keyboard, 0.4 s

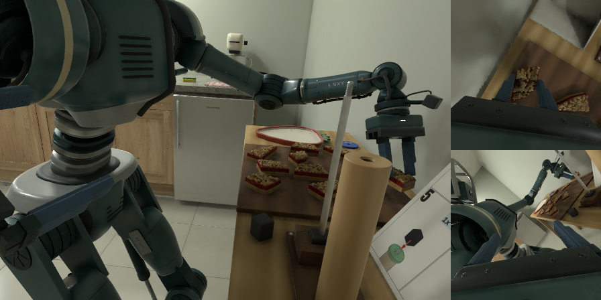R -153 93 257, 43 0 90, 72 60 -34, 110. L 390 238 576, 9 90 -43, -98 1 -20, 45. Base. Camera 314, 2 34 94, 100 -5 0

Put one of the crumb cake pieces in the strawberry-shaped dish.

L> a23 r6 w47 i1 q7 j1 x4
